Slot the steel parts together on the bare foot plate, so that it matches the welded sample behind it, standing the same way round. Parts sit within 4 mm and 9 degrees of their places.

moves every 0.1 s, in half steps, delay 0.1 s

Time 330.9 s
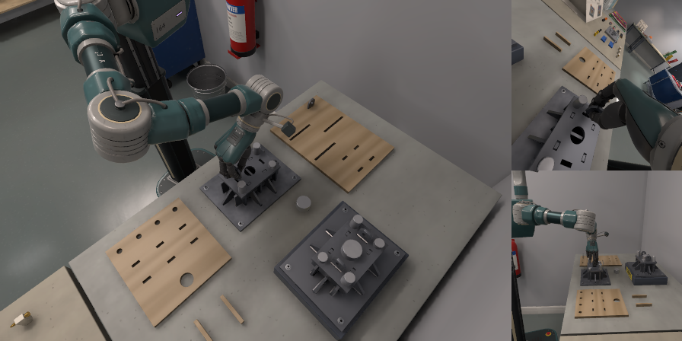C558 R481670353494600493429491430001t515538624i524553625m507554625r490542556l478542551e438598334

hold
hold
hold
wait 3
R501498502500502500500
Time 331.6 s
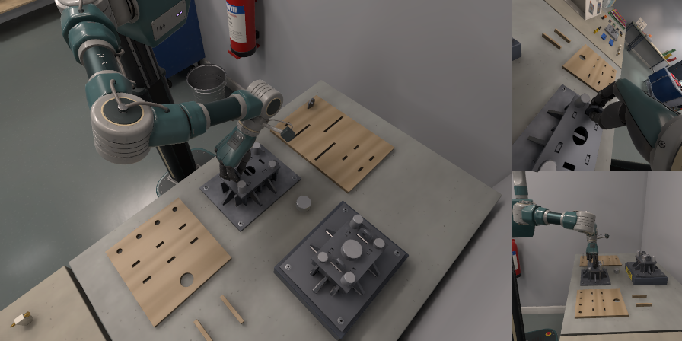C558 R481671353494600494428491431001t515538624i524553625m507554625r490542556l478542551e438599334

R501500502502506499500e503494501
R501502504501508497500e502486499
R500502504501506497500
R499502503502504499500t503520492i498491497m498491495r500501500e502488499
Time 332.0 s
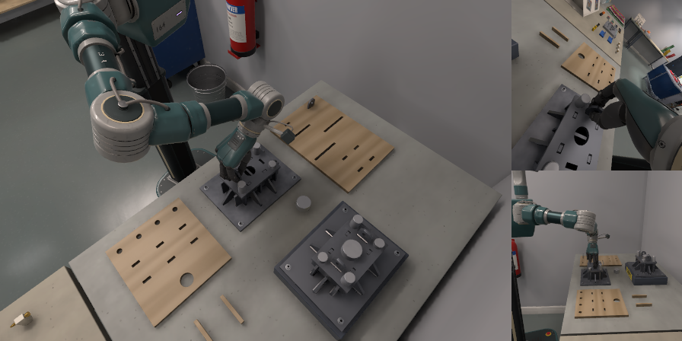C558 R481672353495600495425493434001t515538624i524553625m507554625r490542556l478542551e439597334

R498502501e502486499
R498504501e508484503
Re505488502
R499504503e508488503
